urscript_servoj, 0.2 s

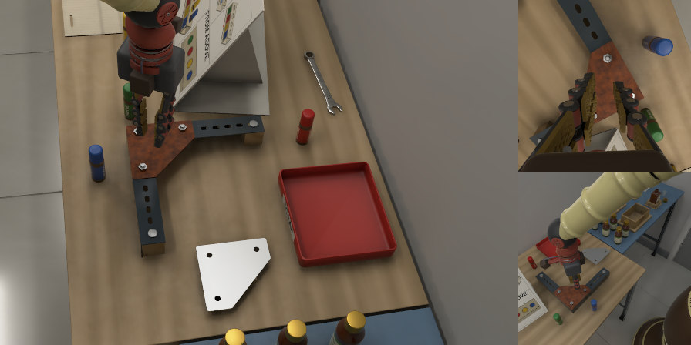R joints -52 34 -1 105 0 43 148, 398 471 127, 0 0 -100, -100 10 0, 22. Torso joints 198. Camera 634 -288 1079, -4 60 -80, 97 20 11
servoj([-0.9068, 0.5872, -0.0222, 1.8255, 0.0032, 0.7444, 2.5746])
rq_move(212)
set_torso([0.198])

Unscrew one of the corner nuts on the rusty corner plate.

servoj([-0.8972, 0.5748, -0.0012, 1.8631, 0.0065, 0.6912, 2.5712])
